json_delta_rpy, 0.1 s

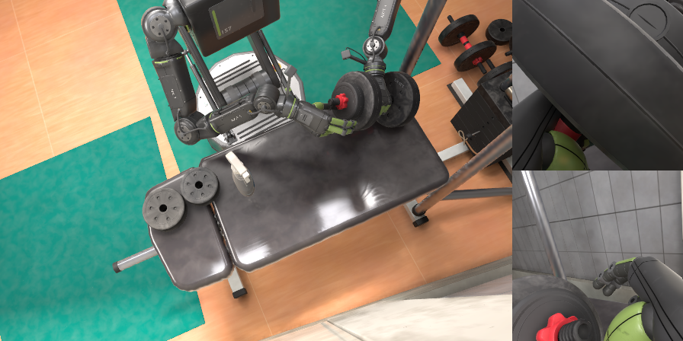R 507 114 192, 16 82 -54, 95 2 32, 73, tips 13 4 125, 24 92 125, 6 92 125, -10 40 66, -22 39 60. L 519 190 92, 41 -57 -71, -82 11 -56, 20, tips 8 -4 125, 21 -38 68, 6 -39 69, -8 -27 67, -19 -30 67. Base. Camera 892 -251 1268, -32 6 -95, 47 88 -10

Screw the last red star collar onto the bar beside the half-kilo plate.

{"right": {"position": {"x": -6.8, "y": 3.1, "z": 2.0}, "grip": 0.78}, "left": {"grip": 0.20}}
